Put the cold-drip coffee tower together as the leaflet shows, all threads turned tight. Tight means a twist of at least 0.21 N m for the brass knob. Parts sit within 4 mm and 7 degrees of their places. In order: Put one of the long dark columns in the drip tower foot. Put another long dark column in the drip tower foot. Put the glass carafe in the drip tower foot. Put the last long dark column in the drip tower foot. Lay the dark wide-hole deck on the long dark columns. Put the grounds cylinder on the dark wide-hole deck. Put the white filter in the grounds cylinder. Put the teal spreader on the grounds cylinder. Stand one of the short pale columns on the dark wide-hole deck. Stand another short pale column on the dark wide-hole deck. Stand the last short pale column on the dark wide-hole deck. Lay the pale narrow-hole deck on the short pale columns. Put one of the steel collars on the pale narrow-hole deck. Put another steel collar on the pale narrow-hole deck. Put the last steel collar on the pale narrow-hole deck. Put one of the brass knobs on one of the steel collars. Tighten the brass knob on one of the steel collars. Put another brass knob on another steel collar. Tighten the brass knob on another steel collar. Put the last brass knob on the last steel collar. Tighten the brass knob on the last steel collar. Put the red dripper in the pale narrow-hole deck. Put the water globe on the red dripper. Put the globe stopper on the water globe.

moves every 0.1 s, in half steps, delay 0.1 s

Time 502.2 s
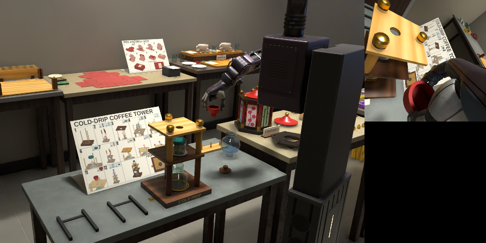C519 R535604617500600501400500497045t512509604i520566605m506567605r492535547l482535543e610550660

R403438414500448500500e376450486
R401450412500446500500
R401466412500446500500
R411494423498452500500
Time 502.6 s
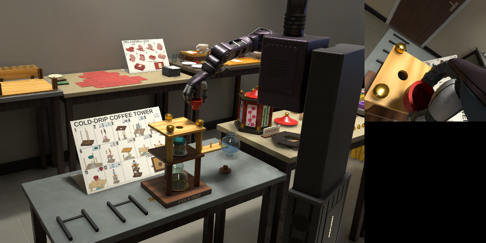C519 R515594600501600501408501460045t512509604i520566605m506567605r492535547l482535543e584541655

R432526439498464502500
R456546461498476502500
R480554481
R495542495500496500500e488520492
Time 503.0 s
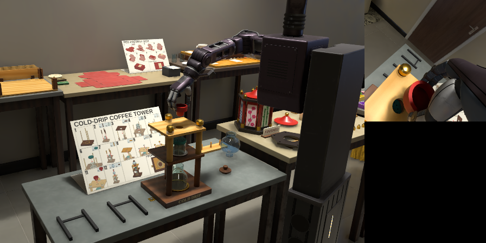C519 R505601591500600500418500443045t512509604i520566605m506567605r492535547l482535543e573546649

hold
hold
R502500498
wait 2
R502504498
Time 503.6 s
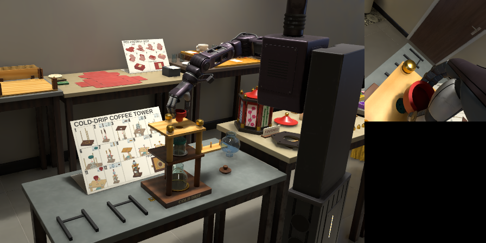C519 R505604591500600500418500443045t512509604i520566605m506567605r492535547l482535543e572547648

R501508496
R501510496
R501510496
R501512496
